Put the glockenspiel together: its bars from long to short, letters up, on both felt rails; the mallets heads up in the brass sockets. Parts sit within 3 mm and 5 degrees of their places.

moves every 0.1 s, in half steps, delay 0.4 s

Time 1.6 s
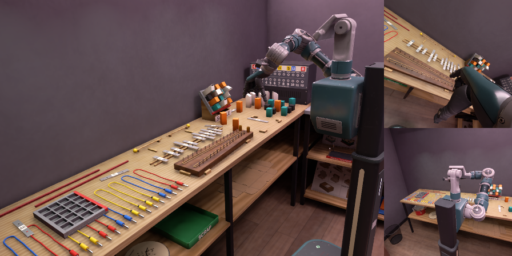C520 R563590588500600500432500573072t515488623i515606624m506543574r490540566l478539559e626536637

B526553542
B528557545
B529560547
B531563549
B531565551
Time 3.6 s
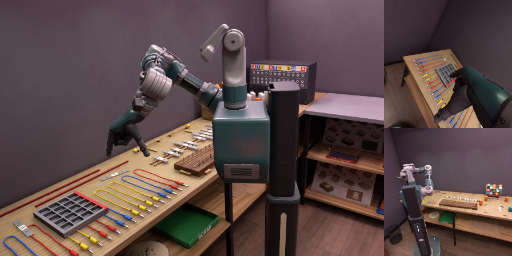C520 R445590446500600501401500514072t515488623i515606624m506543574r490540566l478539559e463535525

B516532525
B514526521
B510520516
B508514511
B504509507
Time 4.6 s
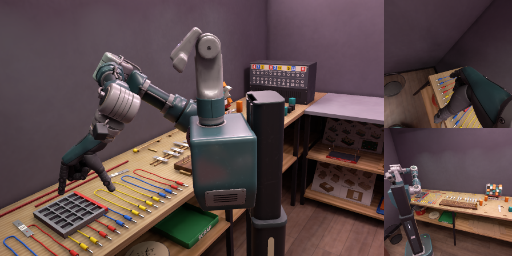C520 R434590405500600501400500498072t515488623i515606624m506543574r490540566l478539559e439535485

hold
hold
hold
hold
R501498498498500499500
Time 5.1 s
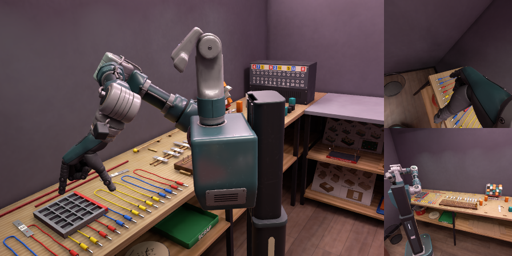C520 R434590405500600500400500499072t515488623i515606624m506543574r490540566l478539559e439536486

R495494496494498498500
R487488495491496497500e485524518
R479482494485496495500e476538525
R469478497482496491500e473546535
R457472502477496492500e472554543
R445470510473498492500e471568551
R431470520471500492500e473580558
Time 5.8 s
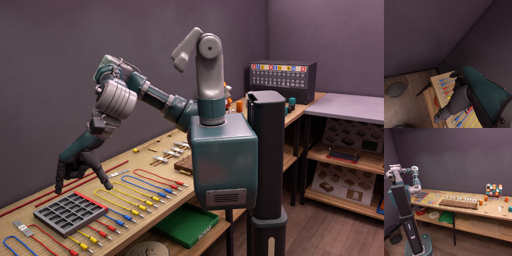C520 R431588404502600494400502496072t515488623i515606624m506543574r490540566l478539559e437540489

R416472533469504493500e477588564
R401478551468508495500e483596570
R389490573469512497500e492606576
R378504597471516498500e503610575
R374520620475522499500e515612578
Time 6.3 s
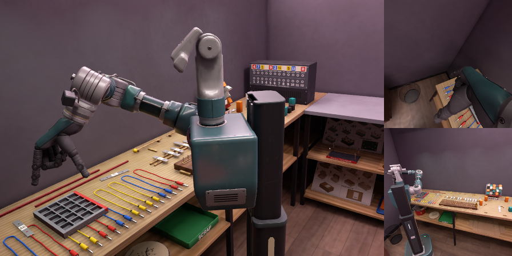C520 R415580407510595470401509494072t515488623i515606624m506543574r490540566l478539559e430557502

R375536642478526501500
R382554664487530502500e540604578
R394570683493532502500e550606573
R411586695499534502500e559598568
R431592705506536502500e566580566
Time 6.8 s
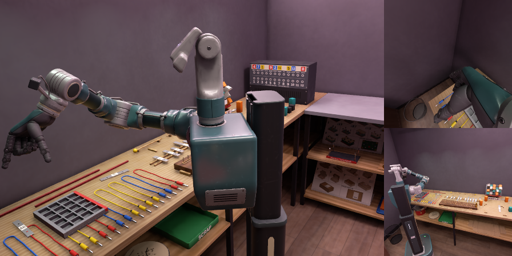C520 R383582434505585447401511508072t515488623i515606624m506543574r490540566l478539559e432584523

R453594706511536500500e573566564
R475592706516534497500e573552558
R495586698518530496500e573542552
R510576684520526497500e569532546
R521564667523524495500e564522540
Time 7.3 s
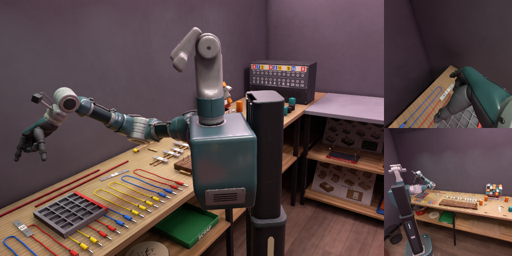C520 R361604486488585448407510537072t515488623i515606624m506543574r490540566l478539559e448607541

R528550646523520495500e556514533
R531540622519516494500e547506528
R530530600517514495500e539504522
R526520575514510497500e528500516
R518510549510506497500e518502509
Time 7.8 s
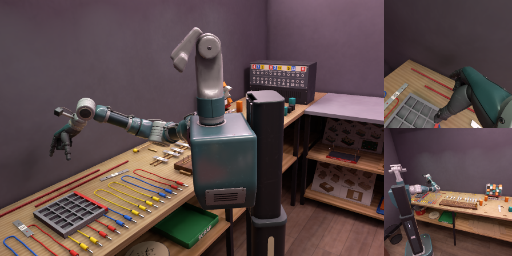C520 R363623534482593467419505558072t515488623i515606624m506543574r490540566l478539559e465614553

R511504523505504498500
hold
hold
hold
hold
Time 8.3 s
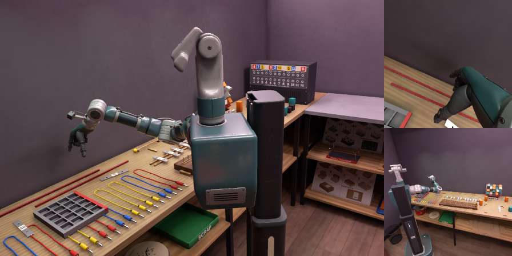C520 R369628553483596478423501564072t515488623i515606624m506543574r490540566l478539559e472615556

hold
R503496497
R504496495
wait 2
R503498499
Rt500502500i500499500
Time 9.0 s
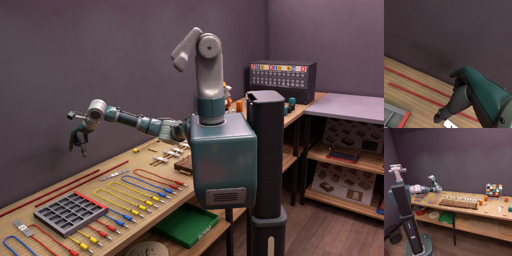C520 R369628553483596478424501565072t515488623i515606624m506543574r490540566l478539559e472615557

R503504499t500507502i500493502
R503510499t500512501i500488501
R503524499t500515501i500485501
R503536499i500488500
R501542496t500510500i500488500
R503542497t500511500i500488500
R503532499t500511500i500488500
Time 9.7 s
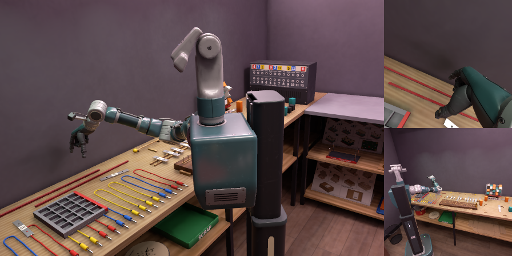C520 R369631553483596478424501565053t515501625i515592625m506543574r490540566l478539559e473616557

R503520499502500501500t500509500i500488500
R501508498t500509500i500488500
Rt500509500i500495500
Rt500511500i500494500
Rt500505499i500492499r500500499
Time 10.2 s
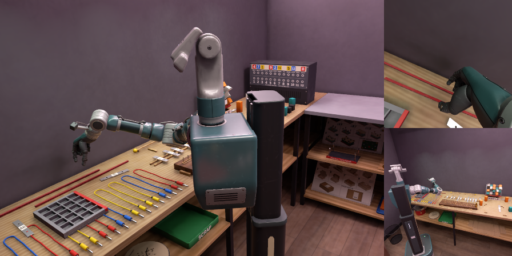C520 R369640553483596479424501565027t515516625i515573626m506543574r490540566l478539559e476619556

Ri500498500
Rt500503499i500497499
Rt501513497i502489497m500500498r500500498l501500498
Rt500502500i500501500m500500501r500500501l501500500
Ri499505501m500500501r500500501
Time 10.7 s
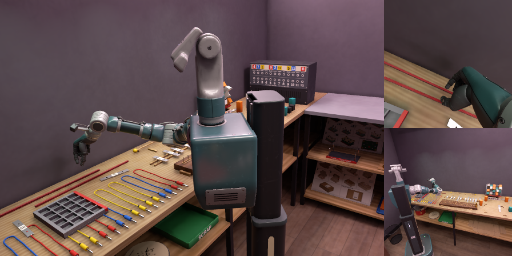C520 R369641553483596479424501565011t515528624i516562625m506543574r490540566l478539559e476619556

Rt499495502l500500501
hold
R503504499
R505510498
R507524498
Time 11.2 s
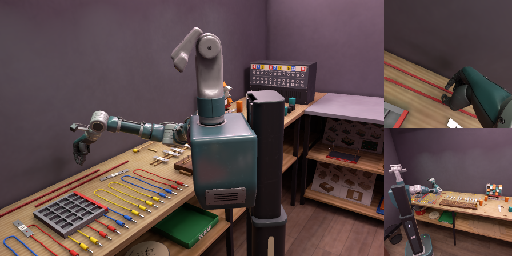C520 R369641553483596479424501565008t515531624i516563625m506543574r490540566l479539559e476619556

R507536498499498502500
R507550498
R506556500
R507556498
R505552498
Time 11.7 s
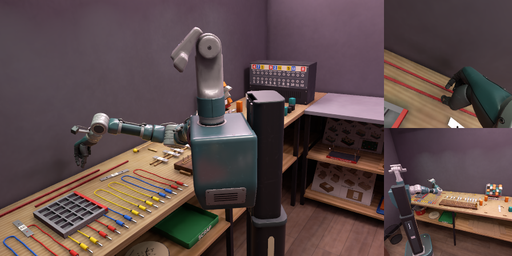C520 R369646553483596479423500564009t515530625i515563625m506543574r490540566l479539559e478620556

R503544497
R503536499
R503528499
R503522499500500500500
R501516498
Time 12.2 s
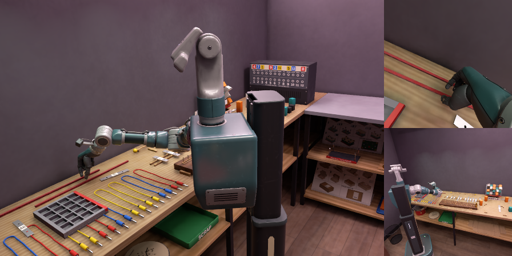C520 R370659553483596478423501564009t515530625i515563625m506543574r490540566l479539559e481625555

R501510498
R501512496
hold
hold
Rt500501499
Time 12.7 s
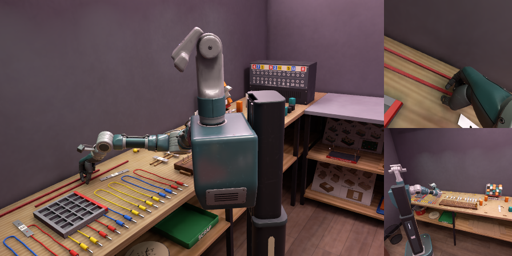C520 R370664553482596478423500564009t515529625i515563625m506543574r490540566l479539559e481627554

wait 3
R501506496t500502500i500499500
R501502498501498498500t500507499i500495499m500500498r500500498l500500499
R501500498t501511497i501491497m500500497r500500497l500500497
R503498499501500498500m500500497r500500497l501500497
Rt499495501i499506501m500500502r500500502l500500501
Rt499493502i499508502m500500502r500500502l500500502
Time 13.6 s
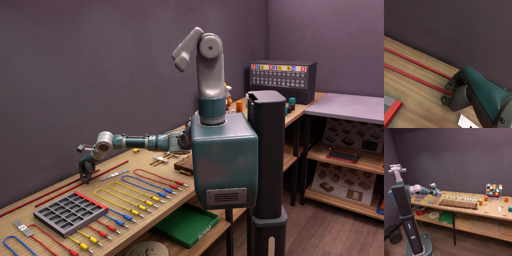C520 R370664553483596478423501563008t515530624i516561625m506543574r490540566l479539559e481627554

Rt499493502i499508502m500500502
Rt500497501r500500501l500500501
R501498498t500500501
Rt500501500
Ri499501501
